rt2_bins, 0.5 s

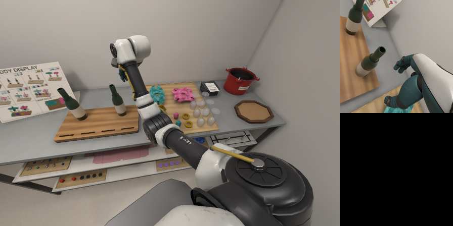R 642 -192 269, 4 -4 -100, 95 30 3, 66, tips 15 7 124, 24 88 125, 6 88 126, -10 40 66, -21 39 59. Base. Head -35 45. Camera 85 -49 622, 54 -40 -74, -57 -82 3

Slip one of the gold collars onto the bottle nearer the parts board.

0 82 64 82 122 128 117 79 128 128 128 128 128 128 128 128 128 128 128 128 128 128 128 128 128 128 128 128
